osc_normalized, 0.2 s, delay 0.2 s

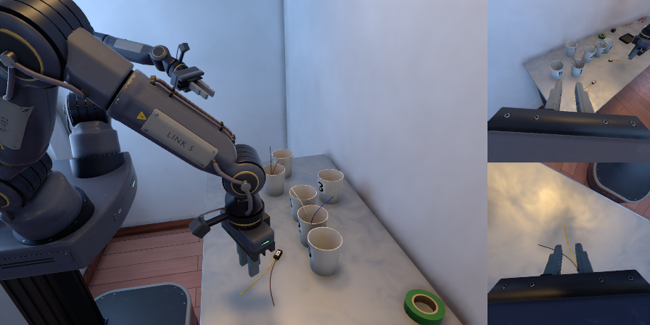R 492 -303 63, -3 6 -100, -48 88 6, 22. L 434 247 281, 66 -56 -50, -64 -77 1, 22. Camera 484 -724 511, 4 89 -46, 99 -10 -9

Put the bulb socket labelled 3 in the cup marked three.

[-0.003, 0.003, -0.006, -0.014, -0.013, 0.026, 0.60, -0.053, 0.112, 0.026, -0.010, -0.008, -0.023, 0.60]
